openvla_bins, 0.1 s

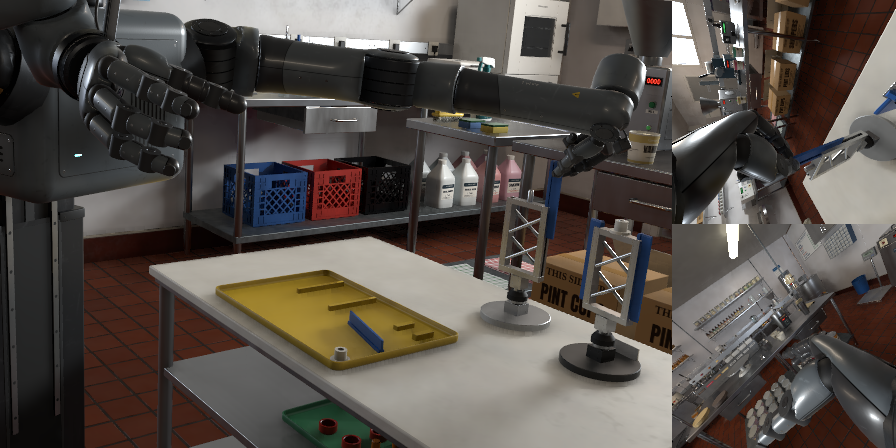R -104 -91 658, 92 37 -12, -22 26 -94, 96, tips 17 -13 122, 29 106 123, 6 107 125, -18 107 121. L 395 -99 1424, -60 49 63, -74 -6 -67, 0, tips 25 -38 124, 24 -54 123, 6 -33 78, -12 -33 68. Base. Camera 528, 7 -97 -25

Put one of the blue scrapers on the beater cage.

128 128 128 128 128 128 255 128 128 128 128 128 128 128 128 128 128 128 128 127 136 130 128 128 128 0 128 128 128 128 128 128 128 128 128 128 128 128 128 128 128
